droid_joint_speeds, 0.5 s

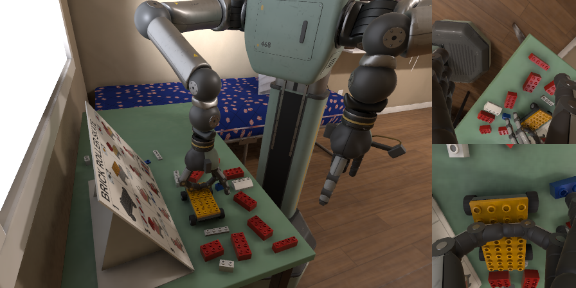R joints 89 10 -112 91 -68 -3 23, 491 -16 39, 3 -2 -100, -85 53 -4, 0, tips 0 -8 124, 23 80 144, 0 4 125, -23 78 145. L joints 118 63 -123 134 -76 4 -23, 377 298 171, 0 0 -100, 100 -1 0, 126, tips 0 76 145, 23 -74 147, 0 -74 147, -23 -74 147. Torso joints 681. Base. Camera 928 355 530, -70 -51 -50, -62 79 5

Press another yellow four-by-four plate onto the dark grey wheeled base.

[0.06, 0.03, 0.04, 0.07, -0.05, 0.02, 0.04, 1.00, 0.000, 0.000, 0.000, 0.000, -0.003, 0.002, 0.000, 0.000, 0.000, 0.000, 0.000, 0.000, 0.01, 0.01, 0.00, 0.01, 0.00, 0.00, 0.01, 0.00, 0.000, 0.000, 0.000, 0.000, 0.000, 0.000, 0.000, 0.000, 0.000, 0.000, 0.000, 0.000, 0.000, 0.000, 0.000, 0.000]
